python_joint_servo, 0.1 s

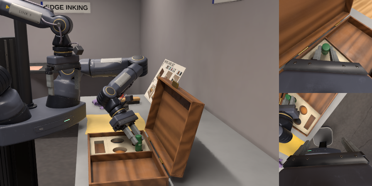R joints -26 13 4 107 -19 71 38, 364 -100 1130, 0 0 -100, 0 -100 0, 110. L joints 32 76 56 116 35 -70 -85, 551 91 914, 74 -4 -67, -5 -100 0, 26. Torso joints 583. Base. Camera 1170 -789 1366, -55 80 -24, 82 57 1
right.servo_j([-0.448, 0.230, 0.078, 1.869, -0.337, 1.244, 0.667])
right.gripper.move(0.110)
left.servo_j([0.567, 1.320, 0.986, 2.020, 0.609, -1.225, -1.491])
left.gripper.move(0.026)
torso.move(0.583)
base.move(0.000, 0.000, 0.000)

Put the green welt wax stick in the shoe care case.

left.servo_j([0.568, 1.326, 0.980, 2.018, 0.601, -1.223, -1.488])
left.gripper.move(0.000)
